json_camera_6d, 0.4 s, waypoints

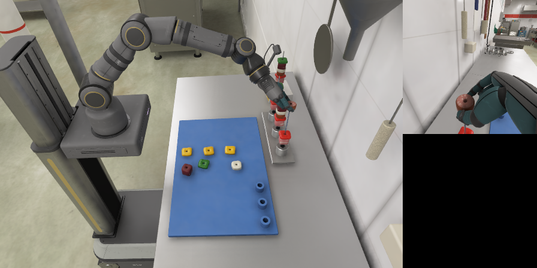R 268 -88 847, 73 49 48, -2 72 -70, 15, tips 11 21 104, 13 59 105, 5 38 53. Base. Camera 794, -7 -70 -71
{"arm": {"position": [0.268, -0.088, 0.847], "rotation": [0.684, -0.501, -0.530, -0.018, 0.715, -0.699], "gripper": 0.015, "thumb": [0.011, 0.021, 0.104], "index": [0.013, 0.059, 0.105], "middle": [0.005, 0.038, 0.053]}, "base": [0.000, 0.000, 0.000]}

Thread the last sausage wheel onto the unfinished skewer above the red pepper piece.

{"arm": {"position": [0.272, -0.049, 0.887], "rotation": [0.683, -0.503, -0.530, -0.017, 0.715, -0.699], "gripper": 0.000, "thumb": [0.013, 0.029, 0.103], "index": [0.014, 0.051, 0.103], "middle": [0.005, 0.037, 0.054]}, "base": [0.000, 0.000, 0.000]}
